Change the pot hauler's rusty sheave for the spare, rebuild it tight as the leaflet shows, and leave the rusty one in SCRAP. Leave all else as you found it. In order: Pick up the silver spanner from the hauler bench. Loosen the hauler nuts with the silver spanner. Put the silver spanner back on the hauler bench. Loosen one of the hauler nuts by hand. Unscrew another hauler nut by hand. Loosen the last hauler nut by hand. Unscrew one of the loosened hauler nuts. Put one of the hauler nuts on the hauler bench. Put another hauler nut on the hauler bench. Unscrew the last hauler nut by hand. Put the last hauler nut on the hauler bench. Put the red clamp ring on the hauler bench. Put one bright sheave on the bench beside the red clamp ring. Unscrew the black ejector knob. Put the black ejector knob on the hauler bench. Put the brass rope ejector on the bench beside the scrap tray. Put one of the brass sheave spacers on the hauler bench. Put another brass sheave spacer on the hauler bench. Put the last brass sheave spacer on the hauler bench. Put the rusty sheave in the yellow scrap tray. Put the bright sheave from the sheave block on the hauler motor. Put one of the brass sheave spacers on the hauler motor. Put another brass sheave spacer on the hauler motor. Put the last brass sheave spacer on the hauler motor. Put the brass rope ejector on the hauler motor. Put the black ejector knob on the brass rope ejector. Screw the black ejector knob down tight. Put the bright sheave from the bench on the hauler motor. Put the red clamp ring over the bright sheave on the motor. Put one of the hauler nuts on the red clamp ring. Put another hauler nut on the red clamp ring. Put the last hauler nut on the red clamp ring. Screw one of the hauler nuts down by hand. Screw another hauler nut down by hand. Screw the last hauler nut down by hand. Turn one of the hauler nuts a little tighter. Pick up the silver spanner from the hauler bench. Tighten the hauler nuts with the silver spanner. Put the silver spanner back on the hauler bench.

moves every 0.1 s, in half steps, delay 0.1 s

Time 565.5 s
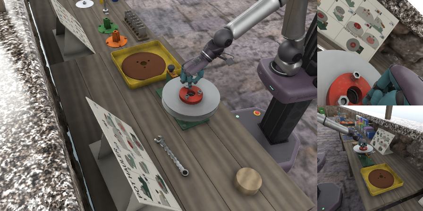C547 R534685450486599492412484456000t521543581i518543623m506543574r490540566l478539560e635597504

R474500527i499504501
R482498538i499504501
R489498544i499505502
R505500542i499502501
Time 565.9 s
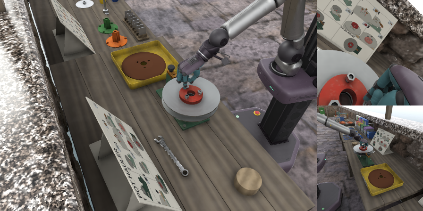C547 R530685452486599492411484456000t521544580i517550625m506543574r490540566l478539560e632598504

R519500527
R525500516i500499500
R527500503i500498499
R527498493
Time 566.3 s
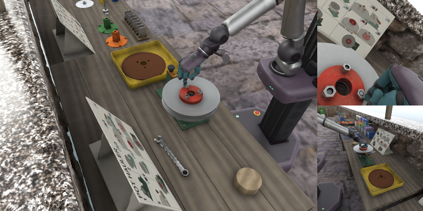C547 R533686457486599493411484457000t521544580i517550625m506543574r490540566l478539560e634597507

R523498482i500498499
R518498473i500502501
R508498466i500502501
R497498468i500502501
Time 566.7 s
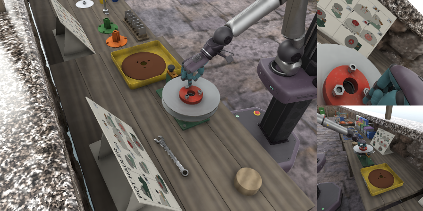C547 R536686454486599493411484456000t521544580i518545624m506543574r490540566l478539560e636596505

R486498476i499503501
R478498488i499505502
R471498499
R470498513i499507503
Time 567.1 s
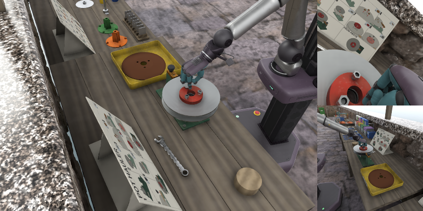C547 R534686450486599492412484456000t521544580i518543623m506543574r490540566l478539560e635597504

R474498527i498507502
R480500538i498509503
R491500542
R504500536
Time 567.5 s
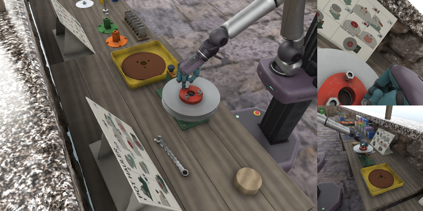C547 R530686453486599493411484456000t521544580i516554626m506543574r490540566l478539560e632598505

R516498524i500497499
R523498516i501495499
R524498508
R519498503i500498499
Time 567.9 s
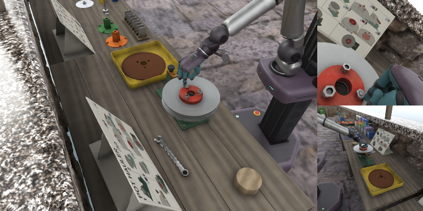C547 R533686457486599492411484457000t521544580i517548625m506543574r490540566l478539560e634597507

Ri500499500
hold
hold
R507498495
R514498485
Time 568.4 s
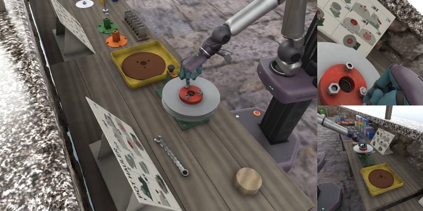C547 R534686457486599493411484457000t521544580i517547624m506543574r490540566l478539560e635596507

R516498475
R513498467
R502498465
R491500471
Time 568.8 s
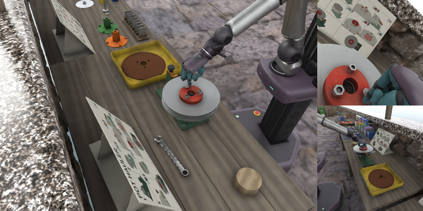C547 R536685454486599492411484457000t521544580i518545623m506543574r490540566l478539560e636596505

R481500483i499506502
R475500494
R471498511i499508503
R472498523i499508503
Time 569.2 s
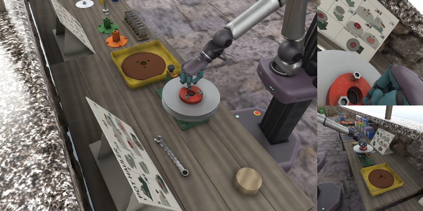C547 R533686450486599492412484456000t521544580i518544623m506543574r490540566l478539560e633597503

R478500534
R488500539i499503501
R502500534
R515498526i500497499
